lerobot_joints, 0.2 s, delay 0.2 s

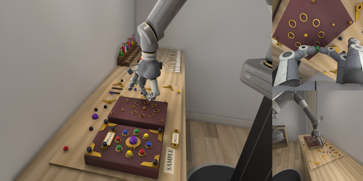R joints -8 43 -44 117 37 46 -4, 475 -226 84, 0 0 -100, 24 -97 0, 8, tips 0 -17 159, 30 105 172, 0 14 161, -30 95 176. Torso joints 799. Base. Camera 707 467 502, -22 -85 -47, -97 24 3
{"j1.pos": -8.5, "j2.pos": 43.2, "j3.pos": -44.3, "j4.pos": 117.4, "j5.pos": 36.8, "j6.pos": 45.9, "j7.pos": -4.2, "grip.pos": 5, "thumb_x.pos": 0.0, "thumb_y.pos": -17.4, "thumb_z.pos": 159.0, "index_x.pos": 30.3, "index_y.pos": 104.9, "index_z.pos": 172.2, "middle_x.pos": 0.0, "middle_y.pos": 13.6, "middle_z.pos": 160.5, "ring_x.pos": -30.3, "ring_y.pos": 95.1, "ring_z.pos": 176.0, "t1.pos": 798.6, "forward.pos": 0.0, "left.pos": 0.0, "turn_left.pos": 0.0}

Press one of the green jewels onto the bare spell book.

{"j1.pos": -7.6, "j2.pos": 44.5, "j3.pos": -42.8, "j4.pos": 117.2, "j5.pos": 38.6, "j6.pos": 44.5, "j7.pos": -4.7, "grip.pos": 0, "thumb_x.pos": 0.0, "thumb_y.pos": -7.5, "thumb_z.pos": 152.0, "index_x.pos": 30.3, "index_y.pos": 107.7, "index_z.pos": 170.4, "middle_x.pos": 0.0, "middle_y.pos": -2.0, "middle_z.pos": 151.5, "ring_x.pos": -30.3, "ring_y.pos": 94.6, "ring_z.pos": 176.7, "t1.pos": 798.5, "forward.pos": 0.0, "left.pos": 0.0, "turn_left.pos": 0.0}
